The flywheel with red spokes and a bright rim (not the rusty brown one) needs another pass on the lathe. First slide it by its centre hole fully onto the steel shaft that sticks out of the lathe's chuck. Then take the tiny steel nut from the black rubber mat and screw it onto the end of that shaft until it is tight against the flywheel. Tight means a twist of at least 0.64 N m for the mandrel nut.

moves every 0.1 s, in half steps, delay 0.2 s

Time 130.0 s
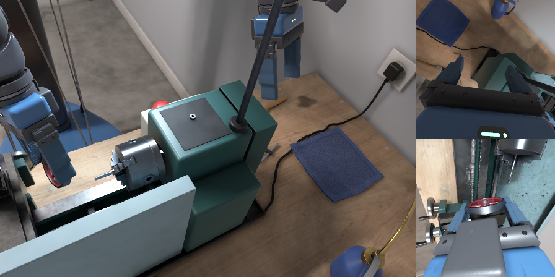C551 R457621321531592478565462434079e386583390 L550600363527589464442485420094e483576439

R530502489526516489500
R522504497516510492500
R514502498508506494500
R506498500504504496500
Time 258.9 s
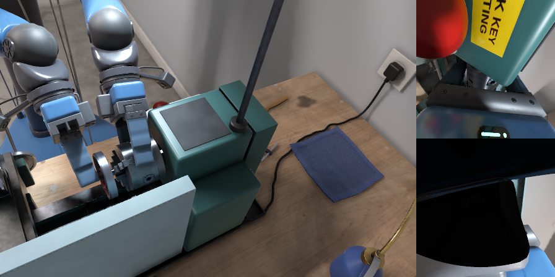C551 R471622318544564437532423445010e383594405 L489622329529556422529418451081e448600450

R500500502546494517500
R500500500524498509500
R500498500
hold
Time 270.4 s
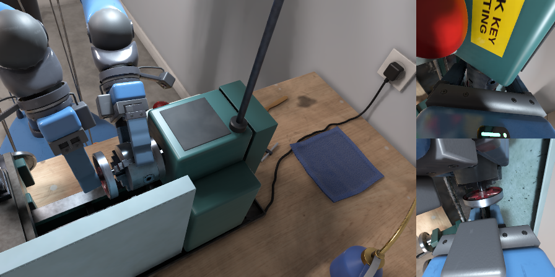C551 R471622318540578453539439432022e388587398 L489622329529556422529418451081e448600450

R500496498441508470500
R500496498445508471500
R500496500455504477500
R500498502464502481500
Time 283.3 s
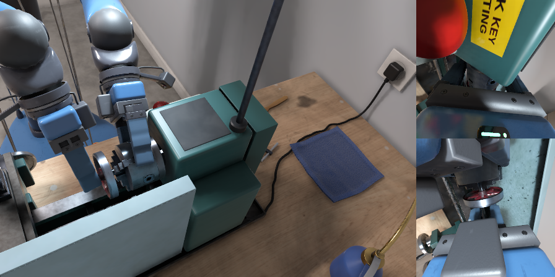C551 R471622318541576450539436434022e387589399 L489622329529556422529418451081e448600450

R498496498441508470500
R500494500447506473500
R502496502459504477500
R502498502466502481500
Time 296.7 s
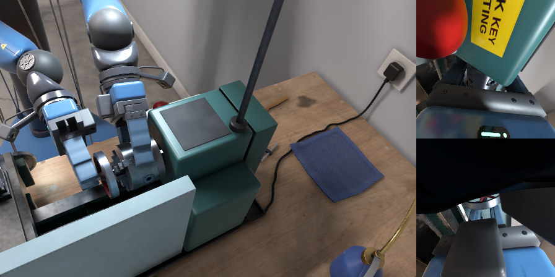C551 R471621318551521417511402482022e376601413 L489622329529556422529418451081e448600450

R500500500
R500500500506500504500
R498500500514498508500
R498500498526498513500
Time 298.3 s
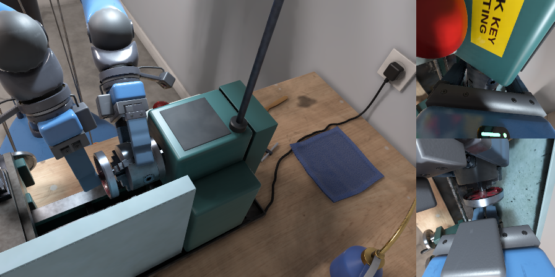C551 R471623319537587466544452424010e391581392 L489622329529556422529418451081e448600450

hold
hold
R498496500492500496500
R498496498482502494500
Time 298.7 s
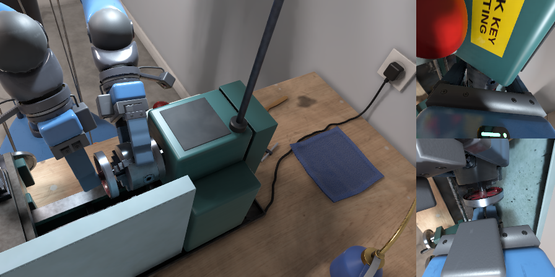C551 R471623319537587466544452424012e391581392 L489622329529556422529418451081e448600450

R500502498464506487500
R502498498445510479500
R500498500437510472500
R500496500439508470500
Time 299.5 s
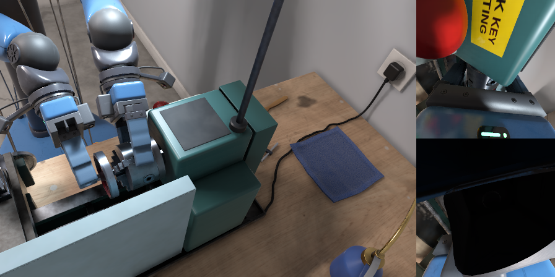C551 R471621318549533420516406471022e377600412 L489622329529556422529418451081e448600450

R502500502488500494500
hold
hold
hold
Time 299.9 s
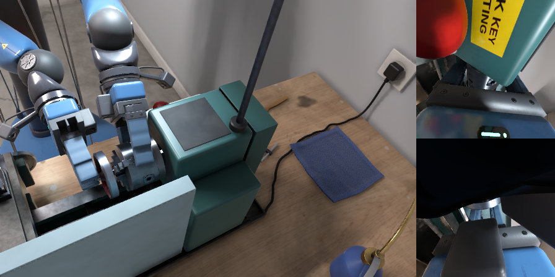C551 R471621319551521416511402482022e376601413 L489622329529556422529418451081e448600450

R500500496
R504502494502500500500
R506504490504500502500
R508504488504500502500
R506502490
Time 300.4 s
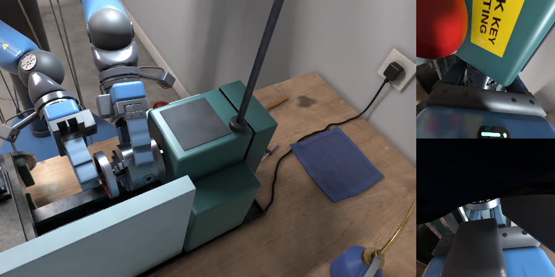C551 R472621318551522417511402481022e378600412 L489622329529556422529418451081e448600450

R504502492502498502500
hold
hold
hold
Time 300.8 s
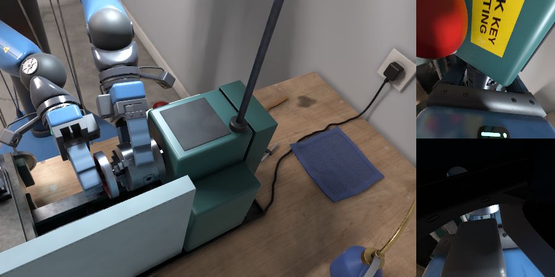C551 R473622315551524417512403479022e379599411 L489622329529556422529418451081e448600450

hold
hold
R500500502
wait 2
R500500500
hold
R500500500500500500478
hold
R502498500
hold
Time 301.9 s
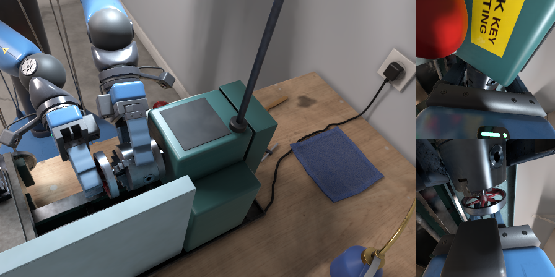C551 R473622316551524418512403479022e379599411 L489622329529556422529418451081e448600450

hold
R500500500
hold
hold
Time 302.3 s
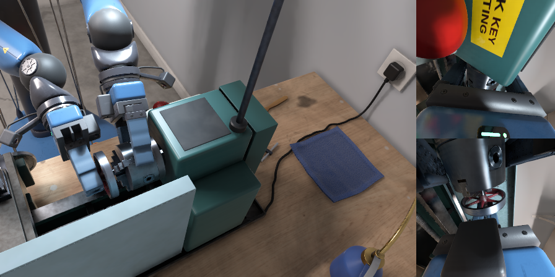C551 R473622316551524418512403479009e379599411 L489622329529556422529418451081e448600450

R506502490
R510506482
R513506478
R511508478504504502500
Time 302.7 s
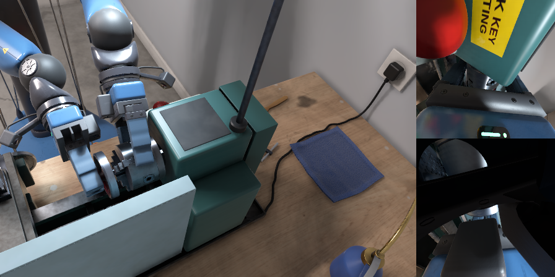C551 R474622315552524418512403480009e380598410 L489622329529556422528418451081e448600449

R509512478514504508500
R506514482526502515500 L498500500
R506518484532502519500
R506520484533502521500
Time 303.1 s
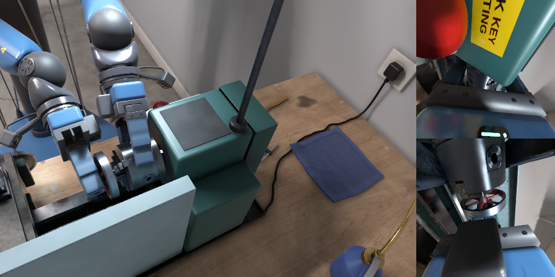C551 R474623315550534420517406471009e381597409 L489622329529556422529418451081e448599449

R506520486533502521500
R506522488532502519500 L500500500
R506520486522502513500
R506516486
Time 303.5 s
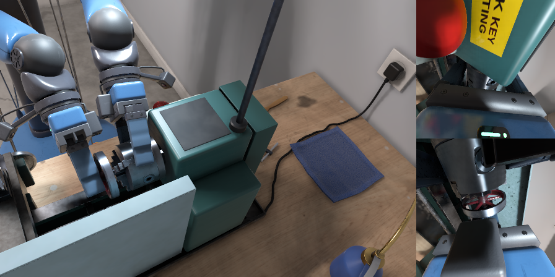C551 R474624316544557431529418451010e385593404 L489622329528557423529418450081e448599449

R502510492
R498502500
R498500502502502502500
hold
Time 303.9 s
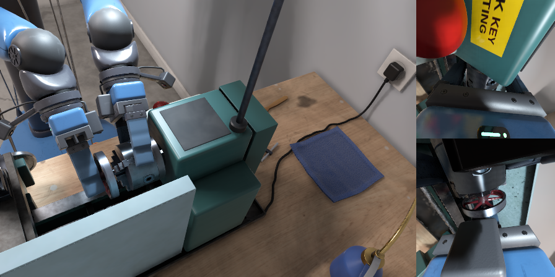C551 R473624316543560433530420448010e385593404 L489622329529556423529418451081e448600450

hold
hold
hold
R498500500
hold
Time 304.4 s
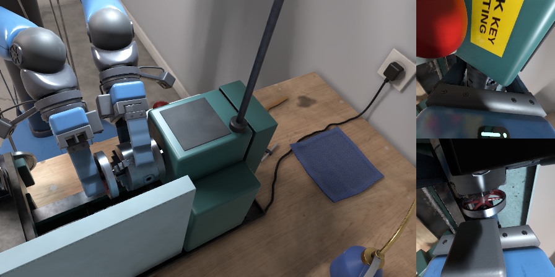C551 R473624316542561433530421447010e385592404 L489622329529556423529418451081e448600450

hold
R496498502500500500512
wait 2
R496496502498500498500
R498494498480500489500
R502492496465500479500
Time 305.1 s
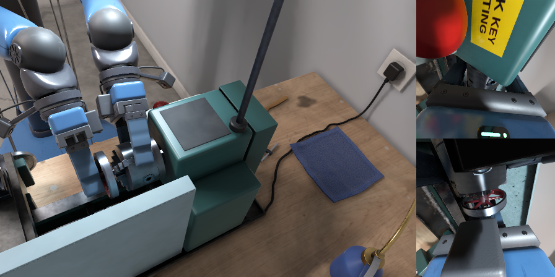C551 R473624316542560432530420448022e385593405 L489622329529556422529418451081e448600450

R502494498463500477500
R502494500470500481500
R502498502484498490500
hold
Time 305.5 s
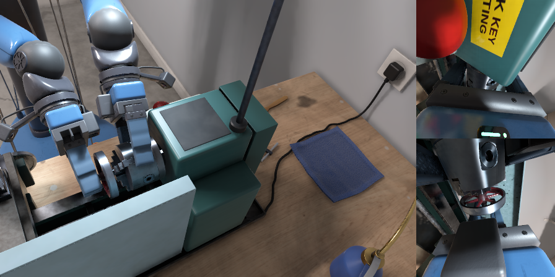C551 R473623315549535420517406469022e380598410 L489622329529556422529418451081e448600450

R500500500498500500500
hold
hold
R500498500500500500478
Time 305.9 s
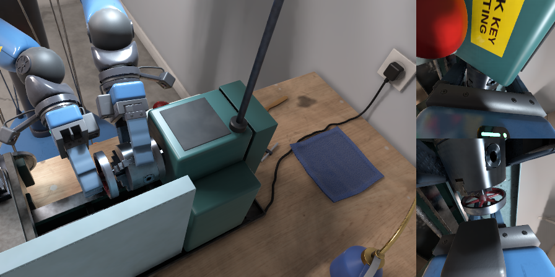C551 R473623316550532420516405472022e379598410 L489622329529556422529418451081e448600450

hold
R502498500
hold
hold
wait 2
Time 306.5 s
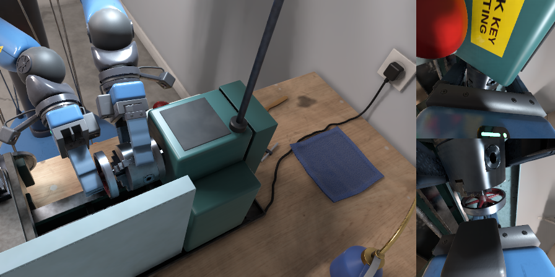C551 R473623316550532420516405472009e380598410 L489622329529556422529418451081e448600450

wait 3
R502498500
hold
hold
R508502492
R514506484
R517508478
R517510474504502502500 L498500500
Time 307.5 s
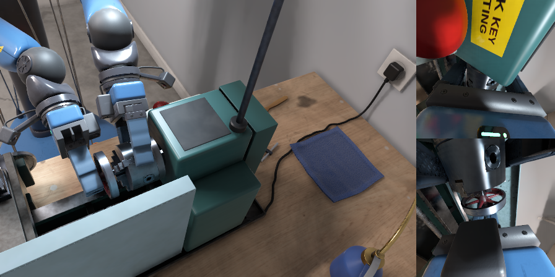C551 R473623315550532420516405472009e380597409 L489622329529556422529418451081e448600450

R513514478520504513500
R511522480535504523500
R510526484543502525500 L500500500
R508528486545502527500 L498500500
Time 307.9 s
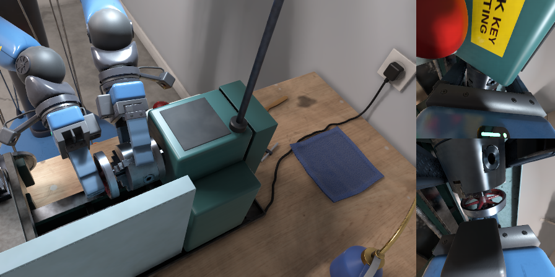C551 R474623315548542423521409463009e383595407 L489622329529556422529418451081e448599449

R508526486533502521500
R510522484516502510500
R506512490
R500500500 L500500500
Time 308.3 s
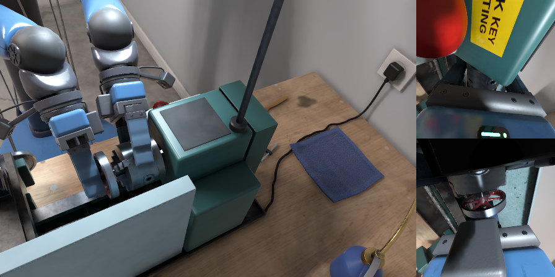C551 R473625316540567438534426442011e388589401 L489622329529556422528418451081e448599449

R500496502
R500496502
hold
R502496502
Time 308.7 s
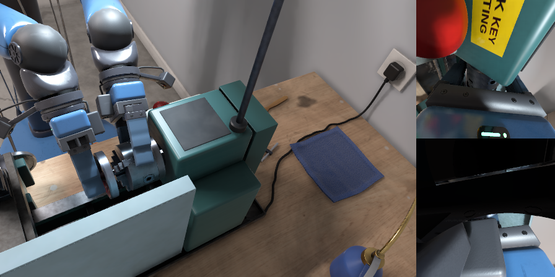C551 R473625316539568438535427441011e388590402 L489622329529556422528418451081e448600450

R502496502500500498512
hold
R500494504
hold
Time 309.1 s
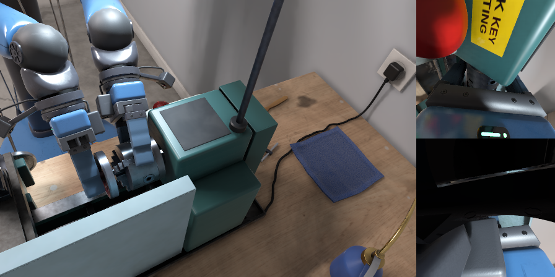C551 R473625316538568438534427441011e388590402 L489622329529556422528418451081e448600450

hold
hold
hold
hold
hold
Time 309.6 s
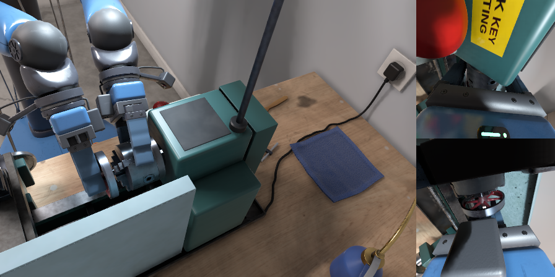C551 R473624317539568438534427441023e387590402 L489622329529556422528418451081e448600450

hold
hold
R498500500
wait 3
R496492506500500500515 L500500500500500500513
R490484516
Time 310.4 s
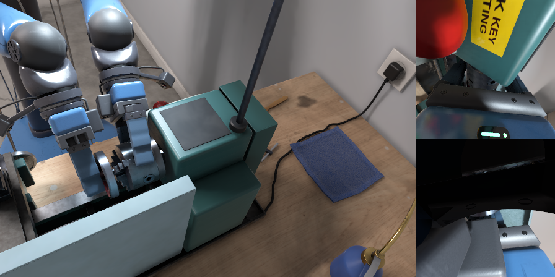C551 R473624317539568438534427441023e387590402 L489622329529556422528418451081e448600450

R483472528
R477460535 L500498502
R471450541 L496494508
R469444541 L492486518
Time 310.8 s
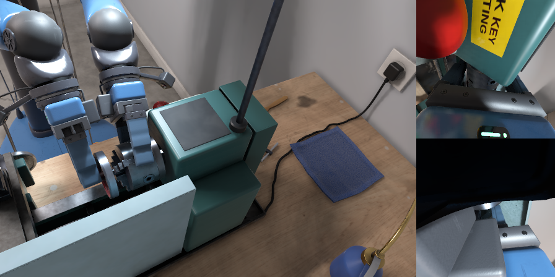C551 R470619321539568438534427441038e384594406 L489622329529556422529418451088e448600450

R465436527 L487476532
R464430513 L483466544
R466434505 L481458554
R470444501 L483452556
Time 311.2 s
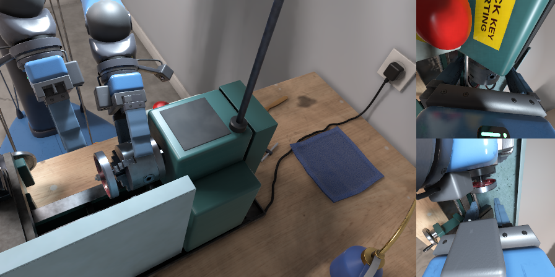C551 R463606328539568438534427441038e380597409 L487618334529556422529418451094e446603455

R478460497 L493444548
R488476498 L503438538
R496488500 L509438530
L509444524
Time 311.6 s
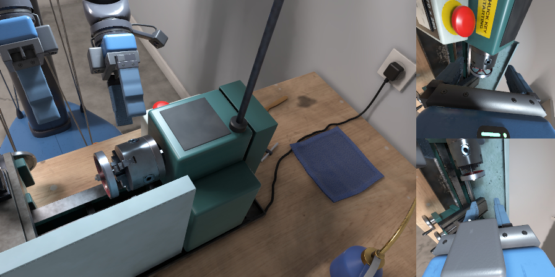C551 R457596328539568438534427441038e380597407 L484606346529556422528418451094e445605461

L508460518
L504476512
L502488506
hold
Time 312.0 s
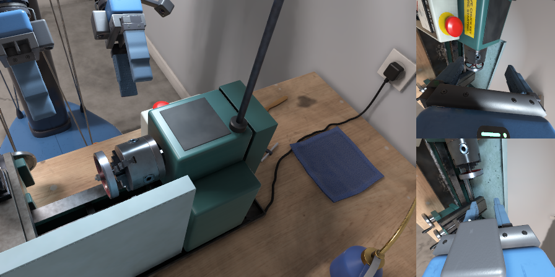C551 R457595328539568438534427441038e380597407 L486596350529556422529418451094e446605460

hold
hold
hold
hold
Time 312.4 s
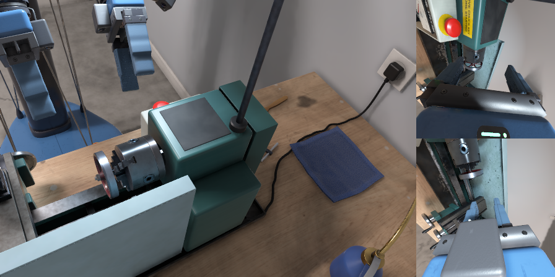C551 R457595328539568438534427441038e380597407 L486595351529556422529418451094e446605460

hold
hold
hold
hold
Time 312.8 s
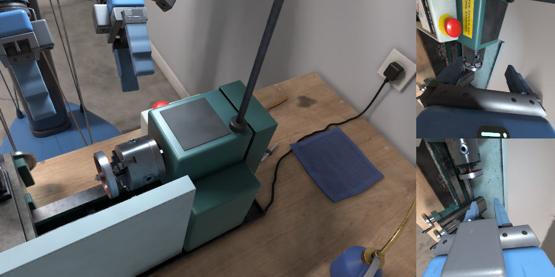C551 R457595328539568438534427441038e380597407 L486595351529556422529418451094e446605460

hold
hold
hold
hold
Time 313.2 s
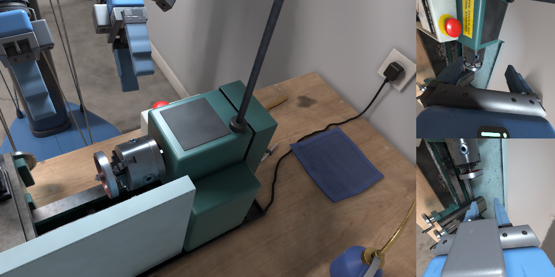C551 R457595328539568438534427441038e380597407 L486595351529556422529418451094e446605460

done
